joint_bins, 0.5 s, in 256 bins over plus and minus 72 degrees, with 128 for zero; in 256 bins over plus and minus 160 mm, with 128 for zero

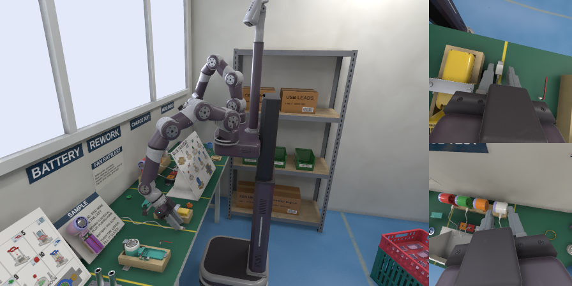R joints 19 8 34 115 -62 -30 30, 489 -227 317, 67 24 -70, 34 -94 0, 34. L joints 42 68 33 62 149 -52 -14, 227 462 24, -62 -1 -78, -2 100 0, 30. Torso joints 832. Base. Camera -110 1337 744, 19 -92 -33, -98 -20 2

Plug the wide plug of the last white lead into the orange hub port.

128 128 128 128 128 128 128 92 128 130 128 127 128 128 128 82 128 128 128 128
